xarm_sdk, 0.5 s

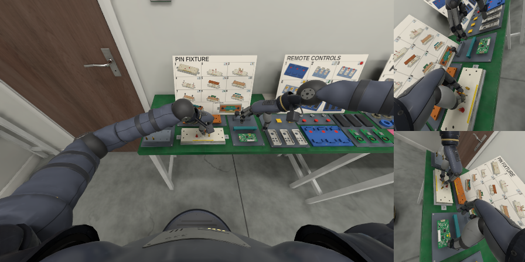R 498 -243 916, 0 0 -100, 56 83 0, 74, tips 15 2 125, 23 91 125, 7 91 125, -10 40 66, -22 39 59. L 499 -39 862, 0 0 -100, -72 70 0, 0, tips 15 -37 124, 16 -55 125, 7 -45 63, -10 -42 56, -22 -42 51. Base. Head 0 52. Camera 125 0 1346, 62 0 -79, 0 -100 0
right.set_servo_cartesian([497.9, -242.6, 916.2, 179.9, 0.0, 145.7])
right.set_gripper_position(656)
right.move_thumb(15.2, 2.0, 124.7)
right.move_index(23.4, 91.1, 125.5)
right.move_middle(6.7, 91.1, 125.3)
right.move_ring(-9.7, 40.2, 65.8)
right.move_little(-21.5, 39.4, 59.4)
left.set_servo_cartesian([499.2, -39.3, 862.5, 179.9, -0.2, -134.0])
left.set_gripper_position(0)
left.move_thumb(14.9, -37.3, 124.1)
left.move_index(16.4, -55.0, 125.5)
left.move_middle(6.6, -44.9, 63.0)
left.move_ring(-10.5, -42.5, 56.1)
left.move_little(-21.8, -41.6, 51.4)
base.move(0.0, 0.0, 0.0)
head.move(0.0, 52.0)

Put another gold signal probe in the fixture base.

right.set_servo_cartesian([497.8, -242.4, 916.4, 179.9, 0.0, 145.7])
right.set_gripper_position(655)
right.move_thumb(15.3, 1.6, 124.2)
right.move_index(22.9, 91.3, 125.4)
right.move_middle(6.8, 90.9, 125.3)
right.move_ring(-9.7, 40.2, 65.7)
right.move_little(-21.4, 39.4, 59.3)
left.set_servo_cartesian([500.0, -40.4, 855.8, 179.9, -0.2, -134.0])
left.move_thumb(16.9, -48.3, 121.1)
left.move_index(18.0, -45.1, 121.9)
left.move_middle(6.6, -44.3, 63.6)
left.move_ring(-10.7, -42.7, 55.8)
left.move_little(-21.4, -41.6, 51.4)
head.move(-0.1, 52.0)
